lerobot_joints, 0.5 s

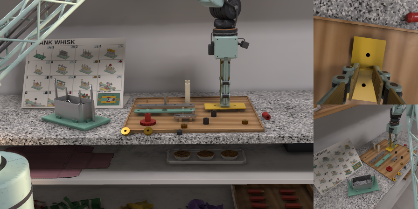R joints 89 48 76 0 56 41, 42 -930 50, 0 0 -100, -77 64 0, 31. Torso joints 49. Base. Camera -1131 209 492, 79 -55 -27, -58 -81 -3
{"j1.pos": 89.2, "j2.pos": 48.4, "j3.pos": 75.6, "j4.pos": -0.2, "j5.pos": 56.0, "j6.pos": 40.6, "grip.pos": 18, "t1.pos": 48.8, "forward.pos": 0.0, "left.pos": 0.0, "turn_left.pos": 0.0}

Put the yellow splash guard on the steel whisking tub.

{"j1.pos": 88.3, "j2.pos": 45.0, "j3.pos": 79.4, "j4.pos": -0.1, "j5.pos": 55.7, "j6.pos": 43.5, "grip.pos": 0, "t1.pos": 48.9, "forward.pos": 0.1, "left.pos": 0.0, "turn_left.pos": 0.0}
